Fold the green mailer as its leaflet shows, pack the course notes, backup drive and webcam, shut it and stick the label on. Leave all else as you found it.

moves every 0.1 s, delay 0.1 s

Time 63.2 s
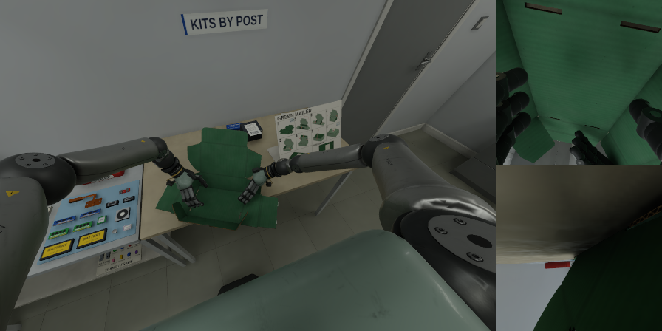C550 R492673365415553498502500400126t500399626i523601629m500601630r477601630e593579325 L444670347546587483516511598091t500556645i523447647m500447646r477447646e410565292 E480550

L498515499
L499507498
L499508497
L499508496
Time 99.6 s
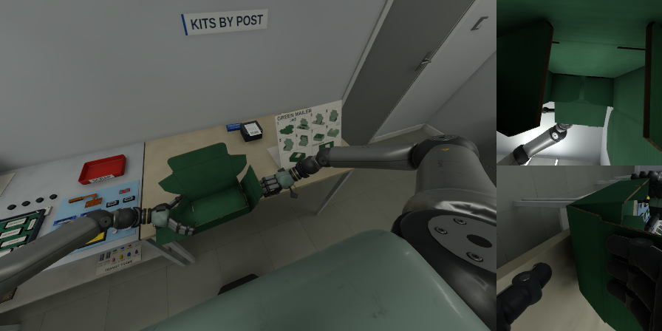C550 R515661343419554476449416484050t500465645i523532646m500533646r477533646e614570314 L437667325587541528469500595126t500595631i523416640m500412638r477413639e371588242 E480550

R470490488500500499500i500503500 Li500501500r500504502
R470493489502501494500i500504501e489496511
R472497489503501490500e486494514
R476500491504500486500e483496515
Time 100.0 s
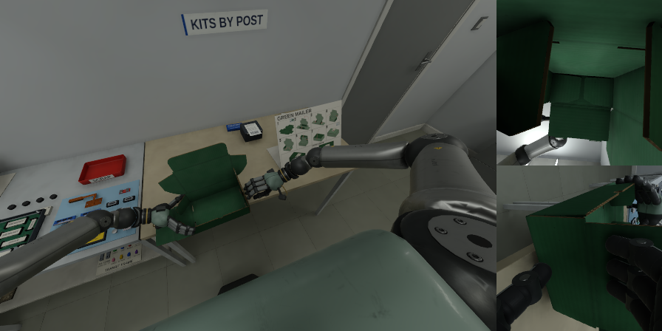C550 R501657338423560477443420483050t500465645i523530645m500532646r477533646e610569318 L437667325587541528469500595126t500596631i523416640m500413638r477414639e370588242 E480550

R481505492505500483500i500506502e480498516 Lt500496503i500502501
R486507494506500482500e477495518 L502499500500500500500i500504502m500504502
R490509495506500481500i500505501 Li500504503
R492512496506501481500i500504501
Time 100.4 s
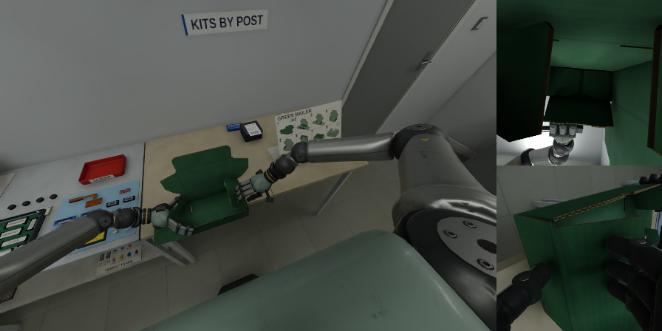C550 R495660336441579482425438477050t500465645i523534647m500533646r477533646e601567325 L437667326587541528470500595126t500596631i523416640m500413638r477414639e371588243 E480550

R494513498506501483500 Lm500503501
R497509499504500489500i500499500
R500504499i500497499 Lm500501501r500501501
Rt500501500m500501501 L502499499
